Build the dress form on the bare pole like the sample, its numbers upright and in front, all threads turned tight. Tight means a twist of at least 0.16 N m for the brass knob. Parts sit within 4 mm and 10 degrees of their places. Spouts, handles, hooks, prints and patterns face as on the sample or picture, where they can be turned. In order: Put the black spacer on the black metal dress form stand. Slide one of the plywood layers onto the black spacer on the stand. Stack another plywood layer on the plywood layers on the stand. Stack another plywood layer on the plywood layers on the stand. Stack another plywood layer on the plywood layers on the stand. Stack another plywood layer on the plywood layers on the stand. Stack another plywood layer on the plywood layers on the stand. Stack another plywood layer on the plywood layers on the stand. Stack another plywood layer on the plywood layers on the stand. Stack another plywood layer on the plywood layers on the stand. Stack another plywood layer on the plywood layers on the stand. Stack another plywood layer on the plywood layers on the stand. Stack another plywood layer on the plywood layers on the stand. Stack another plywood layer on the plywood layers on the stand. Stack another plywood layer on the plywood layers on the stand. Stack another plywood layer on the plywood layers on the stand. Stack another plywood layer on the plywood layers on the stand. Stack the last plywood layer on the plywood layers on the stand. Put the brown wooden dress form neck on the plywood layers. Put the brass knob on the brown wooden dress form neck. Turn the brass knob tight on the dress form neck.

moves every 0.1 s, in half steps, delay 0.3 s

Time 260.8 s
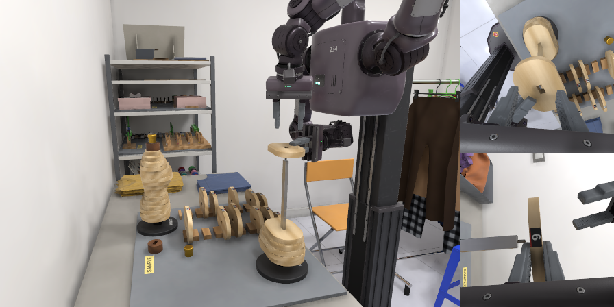C514 R542552470428501431499400499015e575558590 L536535455507597524404500527049e595437405

hold
hold
hold
R502504502
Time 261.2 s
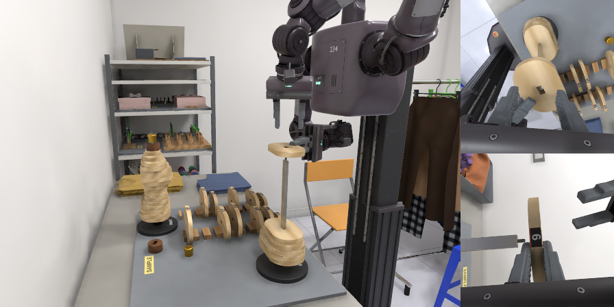C514 R542552471428501431499400499015e575558590 L536535455506597524404500527049e595437405

R502510502
R504516501
R504520501
R502524502
R502530502
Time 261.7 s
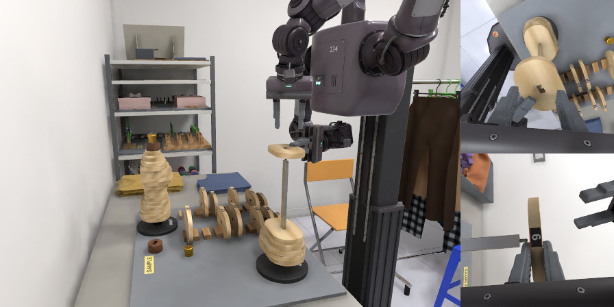C514 R542553471428501431499400499015e575558590 L536535455507597524404500527049e595437405

R502544502
R502560502
R502580502
R502594502
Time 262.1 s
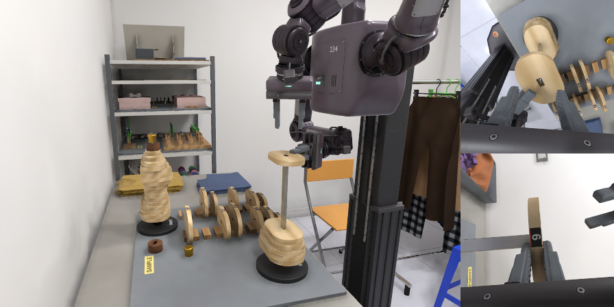C514 R542559471428501431499400499015e576558590 L536535455507597524404500527049e595437405

R502600502
R502602502
R502600502
R504594503e511508459
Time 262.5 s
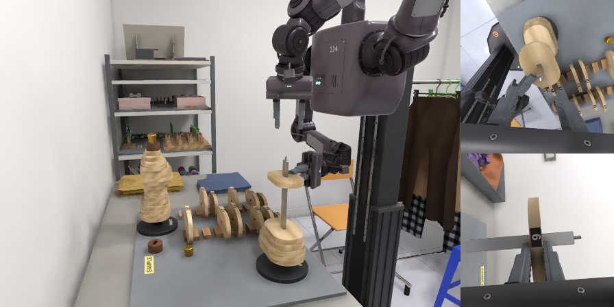C514 R542576470428501431499400500015e577558589 L536535455507597524404500527049e595437405

R504572503
R502546502500500500510
R502522502
hold
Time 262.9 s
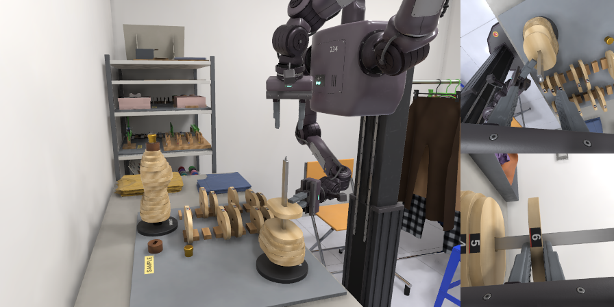C514 R542599470428500431500400500015e581560581 L536535455507597524404500527049e595437405

hold
hold
hold
hold
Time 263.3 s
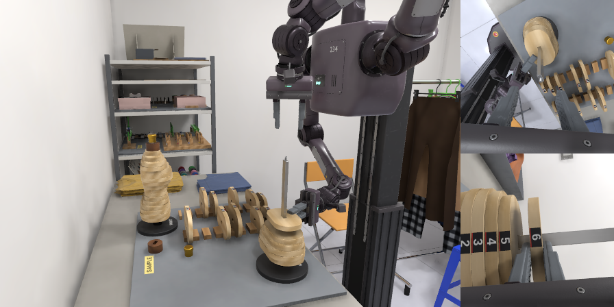C514 R542605470427500431500400500020e582560577 L536535455507597524404500527049e595437405

hold
hold
hold
R499498504
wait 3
R514504516500496500500
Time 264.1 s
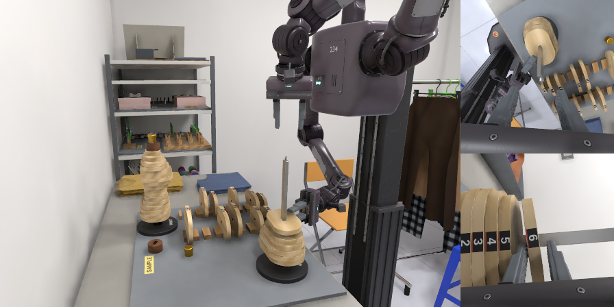C514 R542605471428501431500400500025e582560578 L536535455507597524404500527049e595437405

R528508530500494500500
R537508543500494498500
R536504549501494492500
R520506549504496482500
R500508548508500473500
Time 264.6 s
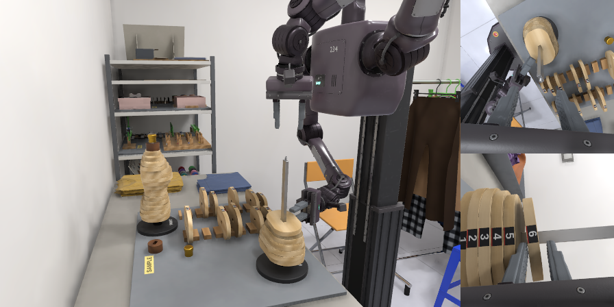C514 R545606473429501429499400499025e582560581 L536535455507597524404500527049e595437405

R488510547510500469500
R486512547510500467500
R486512547509500465500
R487510549509500465500
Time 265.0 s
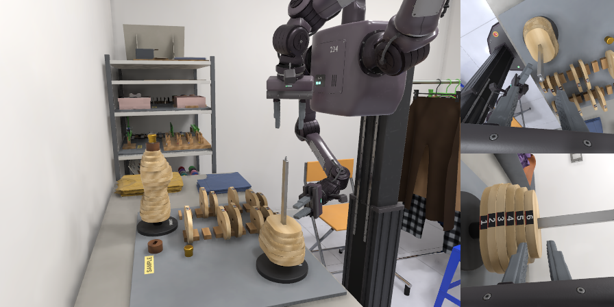C514 R549608484432512428486401496025e581557593 L536535455506597524404500527049e595437405

R485510550510502467500
R483512550510502467500
R483514550509500465500
R481512552508500467500
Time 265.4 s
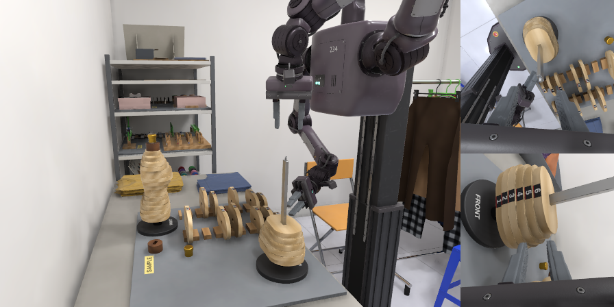C514 R545610494438535430461409489025e575550607 L536535455507597524404500527049e595437405

R481512552510500467500
R481514552511500465500
R481514550509500465500e449448536
R485512549508500467500
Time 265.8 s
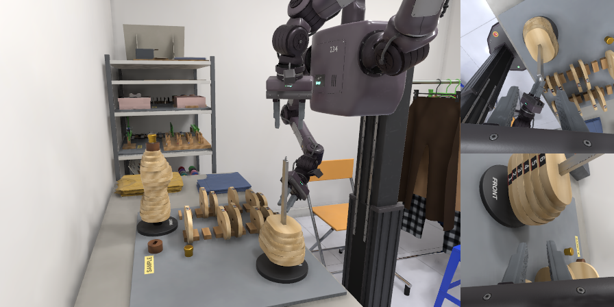C514 R541613505450555433439423483025e568542618 L536535455506597524404500527049e595437405

R486512547510500467500
R488510545511500465500
R488510543511502465500
R490510541511502465500
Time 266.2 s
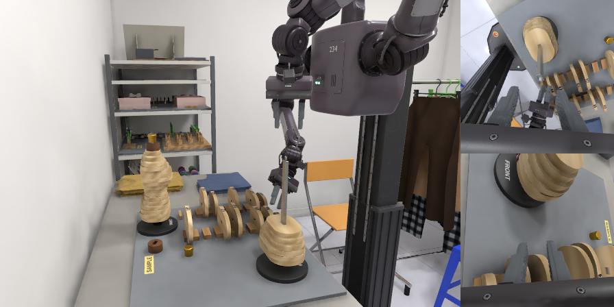C514 R537616516466571438421443478025e558531627 L536535455507597523404500527049e595437405

R493508539511500465500
R493508537511500465500
R493508535510502467500
R496506532510500469500
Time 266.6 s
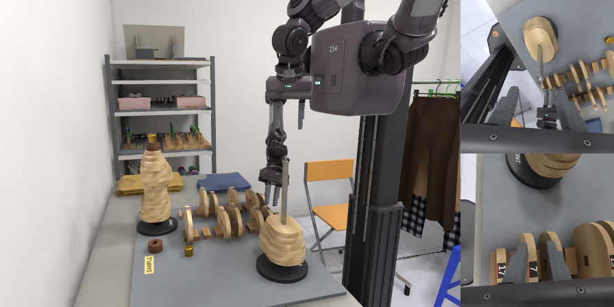C514 R534619526486582445409468476025e551522630 L536535455507597523404500527049e595437405

R499504526507500477500
R500500516504500486500
R501500506503500492500
hold
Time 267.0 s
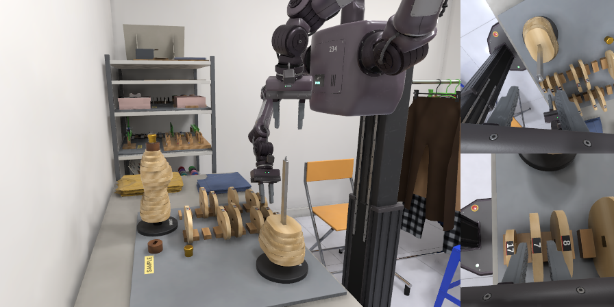C514 R532621534507587451404493475025e547520629 L536535455507597523404500527049e595437405

hold
hold
hold
hold
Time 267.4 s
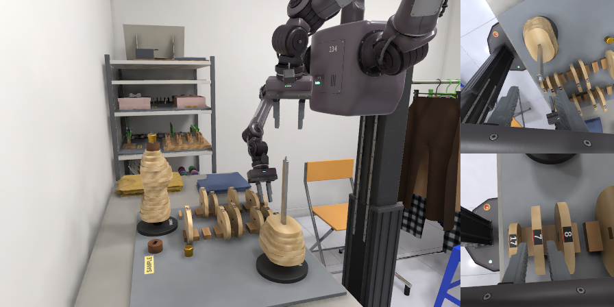C514 R532621536513587453403501475025e545520629 L536535455507597523404500527049e595437405

R504500499
R504500497
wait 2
R502500500
hold
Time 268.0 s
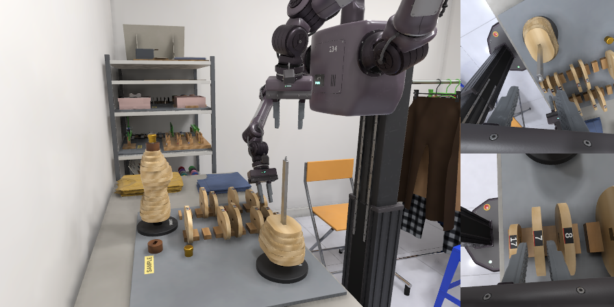C514 R532621536513587453403501475025e545521628 L536535455507597523404500527049e595437405

R502504500
R502510498
R502522498
R502534498
R500536498
R500526498
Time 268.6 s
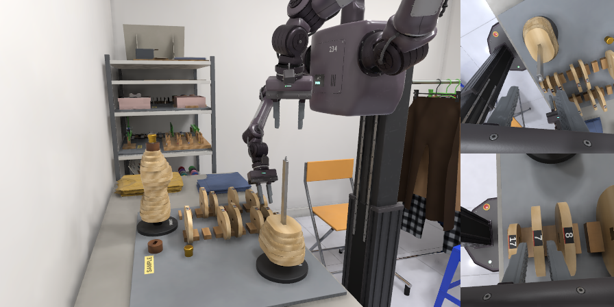C514 R532622535513587453403501475025e545522628 L536535455507597523404500527049e595437405

R502514500
R502506500
hold
hold
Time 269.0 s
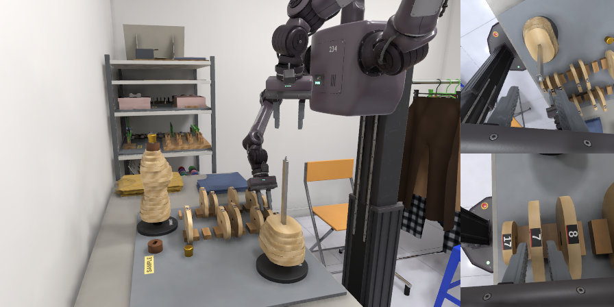C514 R532629535513587453403501475025e546526625 L536535455507597523404500527049e595437405

R502498500500500500476
hold
hold
hold
hold
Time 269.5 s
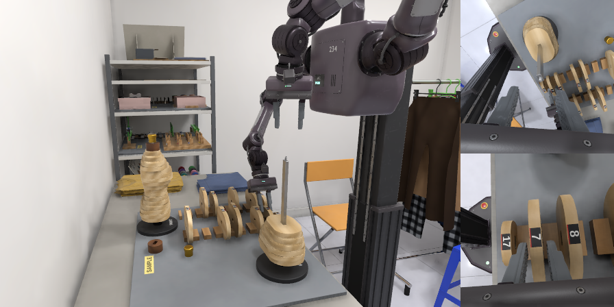C514 R532630535513587453403501475025e546526625 L536535455507597523404500527049e595437405

hold
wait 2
R502484500
R502464498
R503438492500500502500
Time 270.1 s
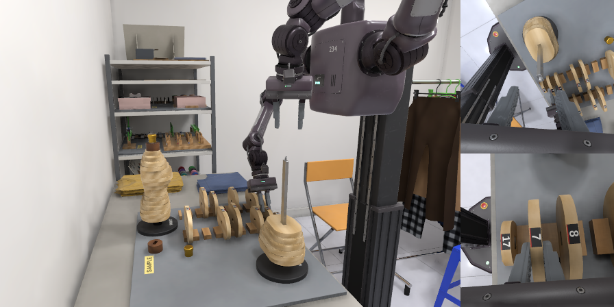C514 R532630535513587453403501475015e546526625 L536535455507597523404500527049e595437405

R504418484
R505414478497498506500
R500420472494498511500
R498434467491498519500
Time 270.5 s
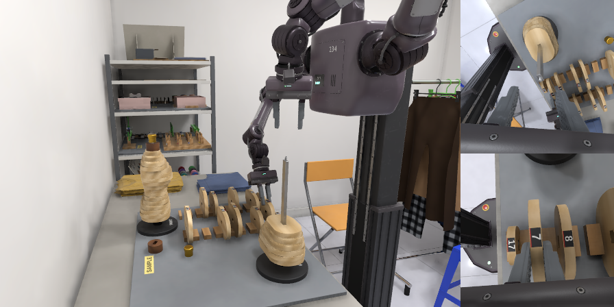C514 R532620534512587453403500475015e545522627 L536535455507597523404500527049e595437405

R493448463489496525500
R491458460486496528500
R489464460484496532500
R491466460483496534500
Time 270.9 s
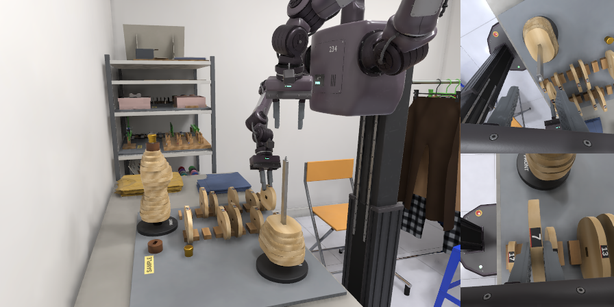C514 R531604527503586449404488474015e545516631 L536535455507597524404500527049e595437405

R491464459483496534500
R491464459485496534500
R491462459485496534500
R491460460486498532500
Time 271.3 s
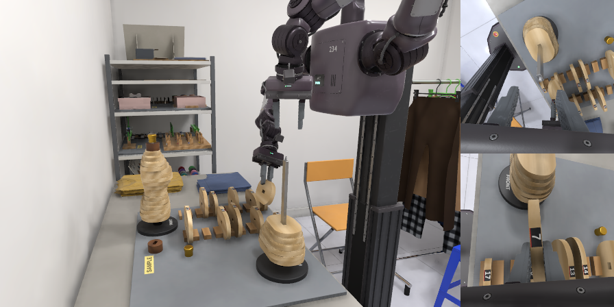C514 R529596519485578440411462473015e547515632 L536535455507597523404500527049e595437405

R495456461486500532500
R497452461485502534500e516538484
R497450461485506534500
R497444463488508533500
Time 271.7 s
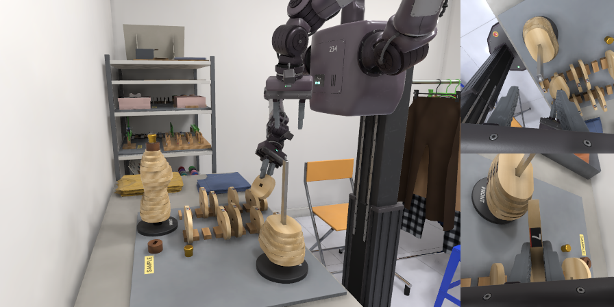C514 R526588509468565431424439477015e551519632 L536535455507597523404500527049e595437405

R501440464490510533500
R503438464490512533500
R504436466490516533500
R504432468490518533500
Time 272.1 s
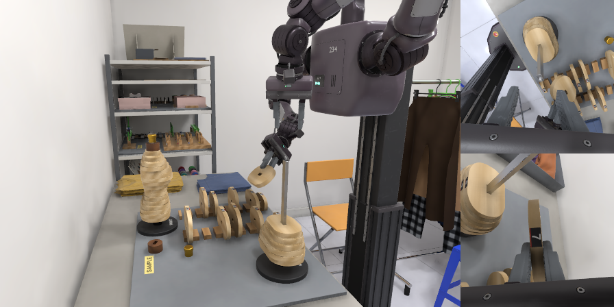C514 R525576501451548428441420486015e556529628 L536535455507597523404500527049e595437405

R506432469490518531500
R510434467492516531500
R515438464492514531500e529546431
R526454455496508530500e517538434
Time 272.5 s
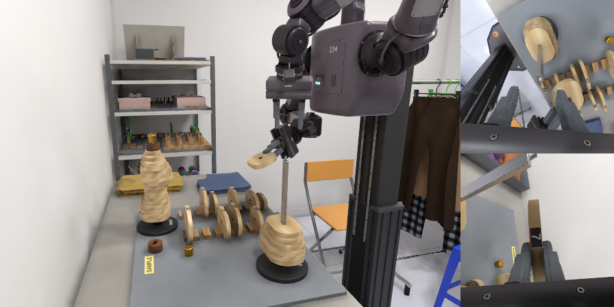C514 R526562493433529432462408499015e567543617 L536535455507597523404500527049e595437405

R537474446500500528500e516530440
R551494438503492525500
R557508435505488523500
R547510452506490517500
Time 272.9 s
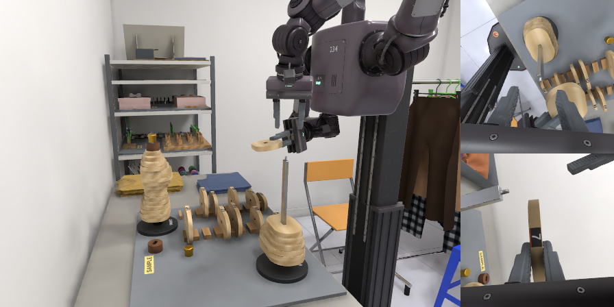C514 R530551484423510437484401505015e575553602 L536535455507597524404500527049e595437405

R530508472505492511500
R516504488
hold
hold
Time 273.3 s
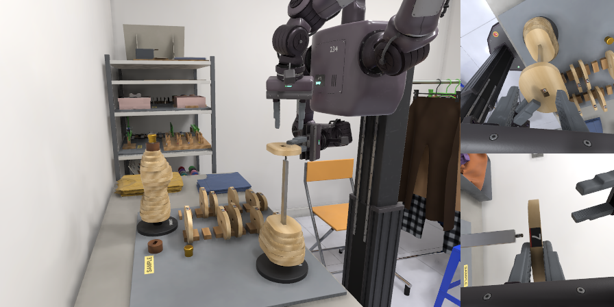C514 R540552471427501432498400500015e578557592 L536535455506597524404500527049e595437405

hold
R502498502
hold
R501498504
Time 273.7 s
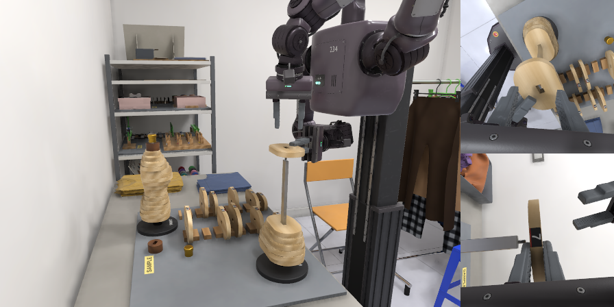C514 R541552470428500431500400500015e579558591 L536535455507597524404500527049e595437405

R501496506
hold
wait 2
R502504502
R502510502
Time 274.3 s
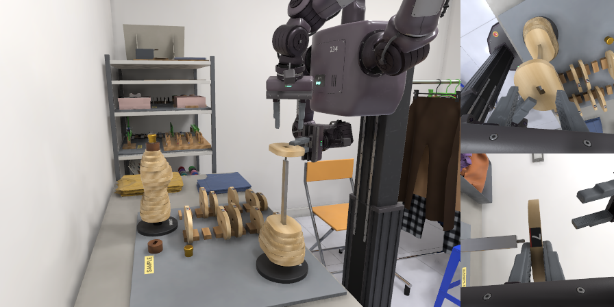C514 R541552471428501431499400500015e578558591 L536535455506597524404500527049e595437405

R502516502
R502520502
R502522502
R502526502
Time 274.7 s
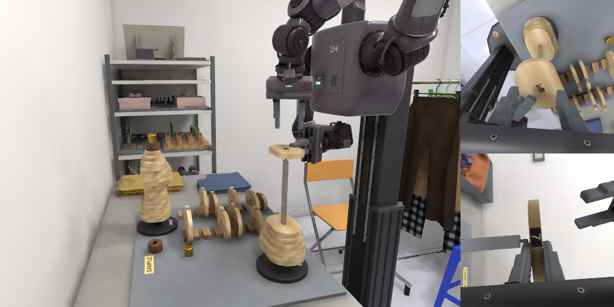C514 R541554471428501431500400500015e578558591 L536535455507597524404500527049e595437405

R502538502
R502552502
R502572502
R502588502
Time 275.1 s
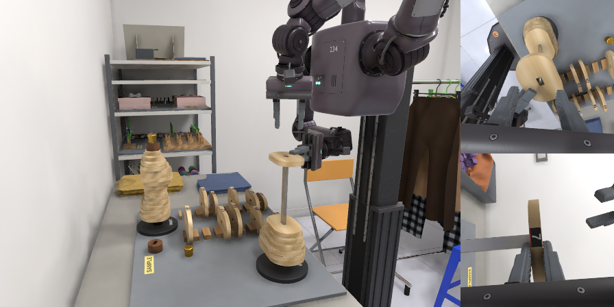C514 R542560470428500431500400500015e579558591 L536535455507597524404500527049e595437405

R502594502
R502596502e503506476
R502596502
R502590502
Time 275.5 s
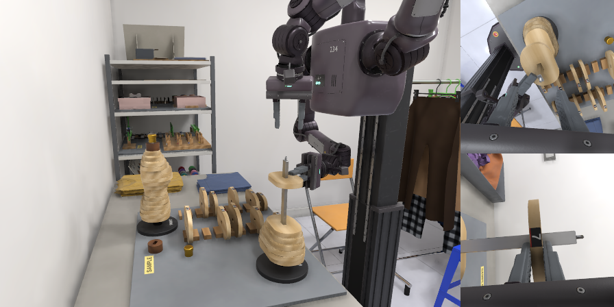C514 R541577470427500431500400500015e580558590 L536535455507597524404500527049e595437405

R502568502
R502542502502500500510
R502518502
R502504502
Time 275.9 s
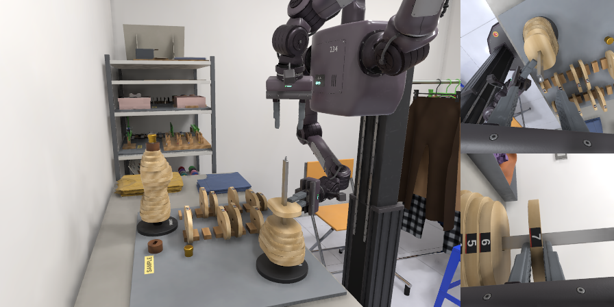C514 R542598470428500431500400500015e582559583 L536535455507597524404500527049e595437405

hold
hold
hold
R516504516498490500500
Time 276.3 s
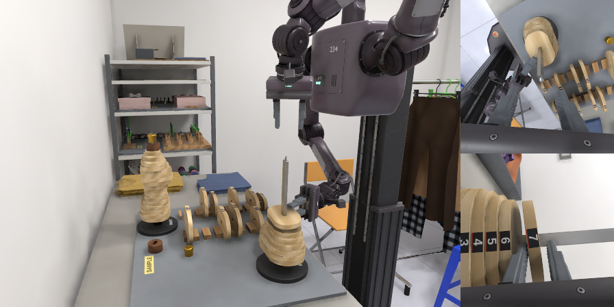C514 R542601470427500431500400499025e583560580 L536535455507597524404500527049e595437405

R532508533498482498500
R536500545501482496500
R532486549501484492500
R510468548504490482500
R488456543506496473500
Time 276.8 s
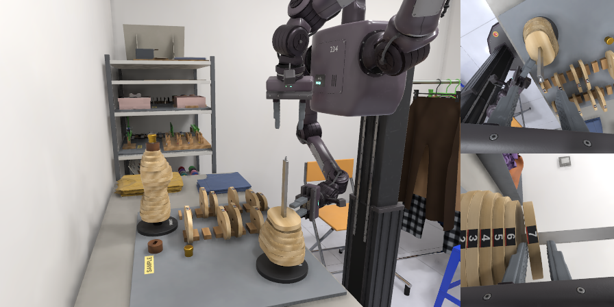C514 R545603473432501426499400500025e581559586 L536535455507597524404500527049e595437405

R478460542508500469500
R474474545508502467500
R473492549508504467500
R473508551510504467500
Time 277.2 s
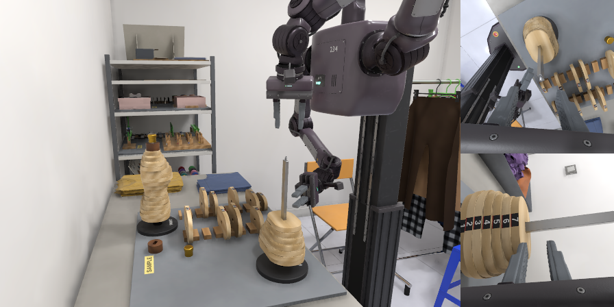C514 R547597483439512421486401496025e575553602 L536535455506597524404500527049e595437405

R473522553512502467500e462462543
R473530553512502467500
R475534551511502465500
R475534549510502467500
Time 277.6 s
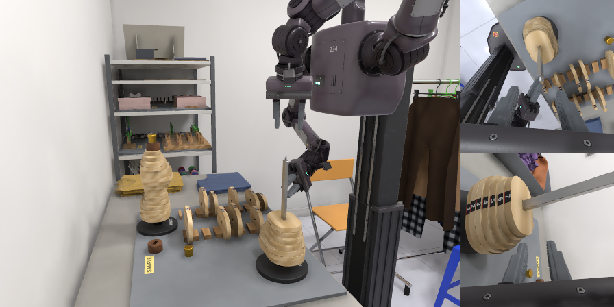C514 R541594494443533424461409490025e570545615 L536535455507597524404500527049e595437405

R478534547512502467500
R478532545513502465500
R480528544513502465500
R480528544512502467500
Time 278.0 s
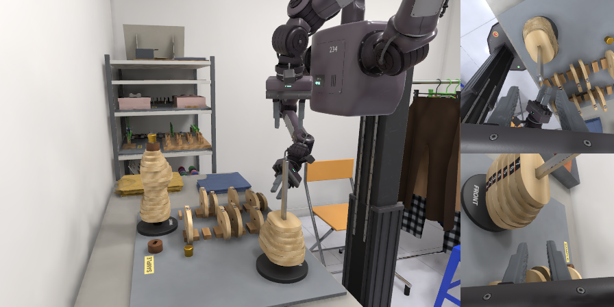C514 R535602505454553429438423483025e562535624 L536535455507597524404500527049e595437405

R480528542512502467500
R483526540513502465500
R483524540513502465500
R485524538513500465500
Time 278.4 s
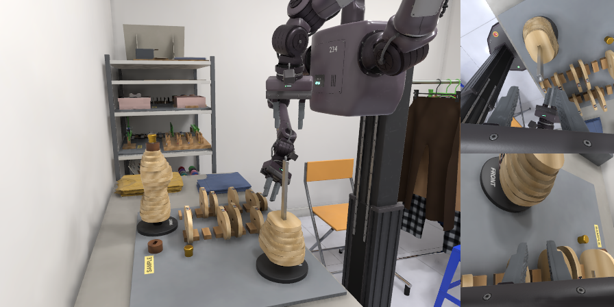C514 R530609515468570436421443478025e554526629 L536535455507597523404500527049e595437405

R485522536513500465500
R485522536512502467500
R487520535512502467500
R490518531512502469500
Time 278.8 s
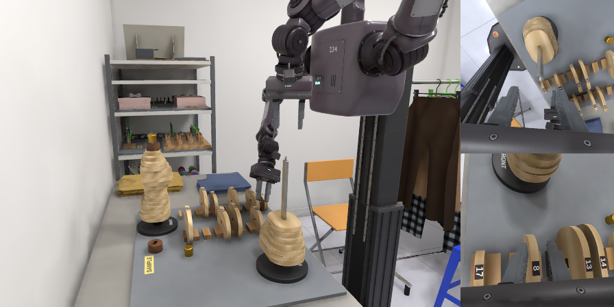C514 R526614524487581443409468475025e548521629 L536535455507597523404500527049e595437405

R493512523509500477500
R496506516506500487500
R501502508503500494500
hold
